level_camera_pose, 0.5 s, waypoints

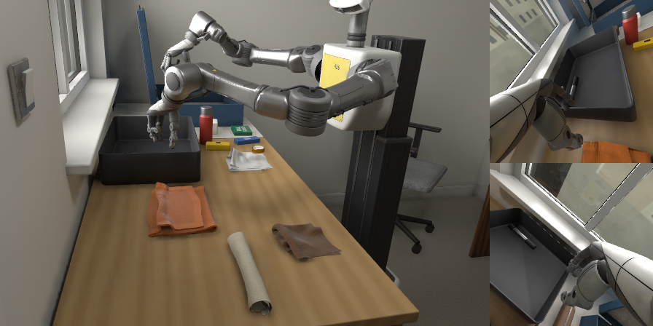R -258 268 1621, 0 100 0, -94 0 -33, 39, tips 14 23 134, 26 78 135, 7 78 135, -11 43 71. L -223 387 1156, -1 100 0, 71 0 -70, 59, tips 13 -13 134, 25 -88 135, 7 -89 135, -11 -43 71. Base. Camera 551, 2 36 93, 100 -5 0
R435567655500600500406500467039t500500500i500500500m500500500r500500500 L444597539499600500571500430059t500500500i500500500m500500500r500500500 B500500500

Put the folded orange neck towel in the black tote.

Rr500500499 L454602527500600502543502410063t500502500i500499500m500497500
